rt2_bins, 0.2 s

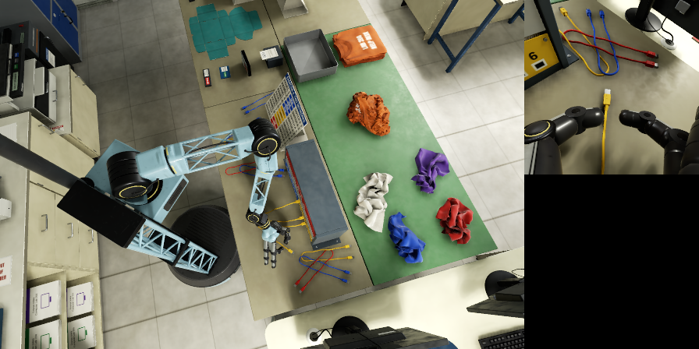R 185 -569 54, -19 -69 -70, -98 12 15, 20, tips 0 -23 158, 30 125 157, 0 21 160, -30 125 157. Camera -26 -639 1659, 30 22 -93, 48 -88 -5

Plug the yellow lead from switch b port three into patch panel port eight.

0 127 123 121 128 128 128 221 128 128 128 128 128 128 128 128 128 128 128 128
